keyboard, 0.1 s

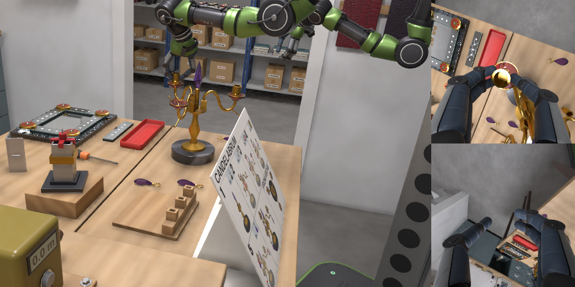R 290 287 1641, -32 91 25, 28 35 -90, 38, tips 0 -28 146, 12 27 146, -12 27 146. L -105 347 1371, -20 93 31, 98 19 8, 20, tips 0 19 145, 12 -19 146, -12 -17 146. Base. Camera 602, 3 39 92, 100 -9 0

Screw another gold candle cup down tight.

R> x1 L> x15
